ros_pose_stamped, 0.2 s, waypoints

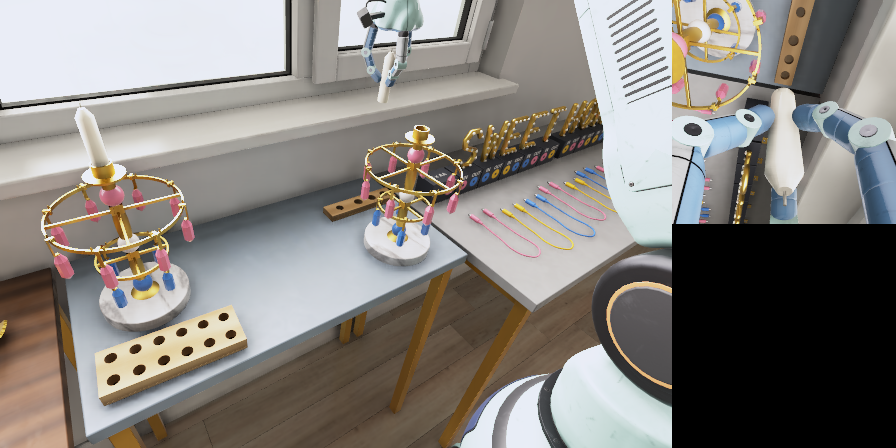R 564 -152 345, 6 -3 -100, 95 -29 7, 16, tips 0 -16 146, 14 7 147, -14 8 146. Base. Camera -16 363 574, 63 -46 -62, -54 -84 7
pose: {position: {x: 0.5637, y: -0.1523, z: 0.3453}, orientation: {x: 0.804, y: 0.594, z: 0.013, w: 0.031}}
gripper: {position: 0.0160}
thumb: {thumb_x: 0.0000, thumb_y: -0.0162, thumb_z: 0.1460}
index: {index_x: 0.0137, index_y: 0.0075, index_z: 0.1465}
middle: {middle_x: -0.0141, middle_y: 0.0081, middle_z: 0.1461}
base: {forward: 0.0000, left: 0.0000, turn_left: 0.000}

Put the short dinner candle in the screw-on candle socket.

pose: {position: {x: 0.5365, y: -0.1509, z: 0.3557}, orientation: {x: 0.688, y: 0.725, z: 0.014, w: 0.025}}
gripper: {position: 0.0015}
thumb: {thumb_x: 0.0000, thumb_y: -0.0089, thumb_z: 0.1427}
index: {index_x: 0.0033, index_y: 0.0015, index_z: 0.1411}
middle: {middle_x: -0.0047, middle_y: 0.0028, middle_z: 0.1413}
